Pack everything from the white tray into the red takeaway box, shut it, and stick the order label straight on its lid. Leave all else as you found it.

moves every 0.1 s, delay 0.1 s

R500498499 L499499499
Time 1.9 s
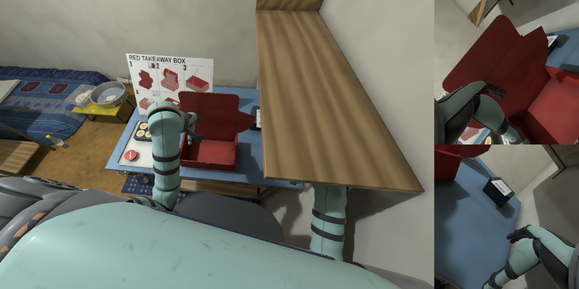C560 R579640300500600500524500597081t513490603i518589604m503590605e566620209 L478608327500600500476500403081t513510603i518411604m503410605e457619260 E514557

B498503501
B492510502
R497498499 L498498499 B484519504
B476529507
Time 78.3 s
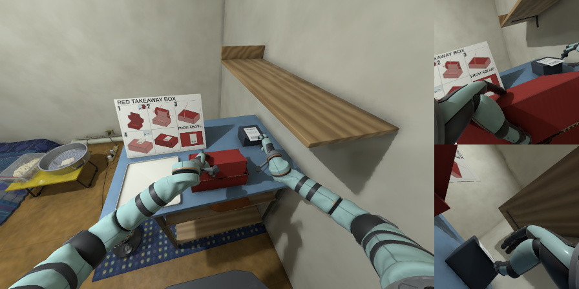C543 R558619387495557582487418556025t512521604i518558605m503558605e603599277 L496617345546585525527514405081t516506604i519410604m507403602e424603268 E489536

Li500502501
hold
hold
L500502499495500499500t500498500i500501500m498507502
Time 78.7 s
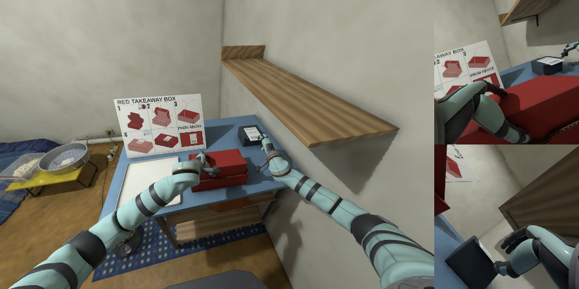C543 R558619387495557582487418556025t512521604i518558605m503558605e603599277 L496617345546585525528513405081t516504604i518414605m506406603e424603268 E489536

L500503499493500498500t500500501i500499500m500500501
L500503499493500498500t500501500m500499499
R499499501 L501503499494500499500t501500500i500497499m500498499
R498501506 L501505499494500499500t498507498m496504502
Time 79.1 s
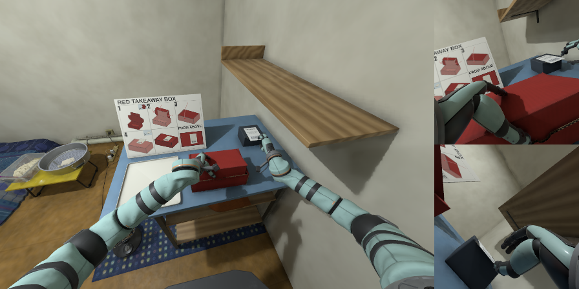C543 R558619387495557582487418556025t512521604i518558605m503558605e603599278 L496618344547586520527508404081t515506604i518414605m507404602e425603269 E489536

R498504512500501500500 L500507499m496506503
R497504515 L500508499497500499500m496507503
R496503515500501500500 L500507498m497508503
R497504514500502500500 L500497498499500499500t499499500i500501500m497503500
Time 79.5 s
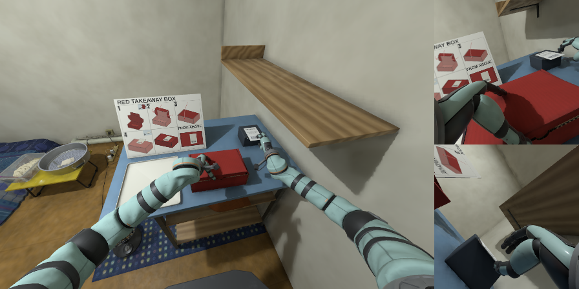C543 R557621392495557582487418556025t512521604i518558605m503558605e599600280 L496620344547587516528503404081t514512602i518413605m506404603e425603269 E489536

R497504514 L500486498t499489503i499507502m498507501
R497503514500501500500e486497514 L500479498t500479504i499512503m499508501
R498503512500502500500 L500480498t500476503i499513502m500508501
R498501506 L500487499t500508499i500491498m500498501
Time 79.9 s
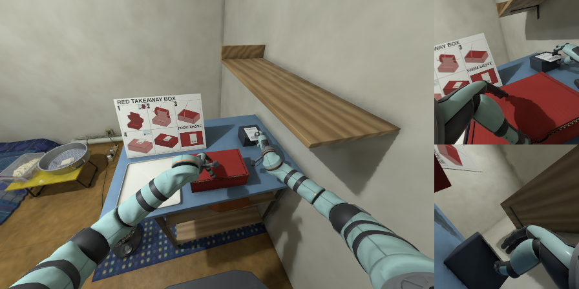C543 R556623399497557582488418556025t512521604i518558605m503558605e593599285 L496616343548586516528503404075t513503604i517420607m504411604e426602269 E489536

Lt500512499i501490498m500501501
Lt500515498i501488497m500498501
hold
Lt500503499
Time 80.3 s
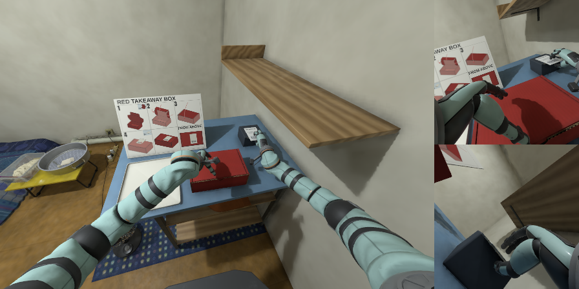C543 R556624401498557582489418556025t512521604i518558605m503558605e591599287 L496613344548586516528502404079t513506605i518416606m504413605e426601270 E489536

hold
L498499499
hold
hold
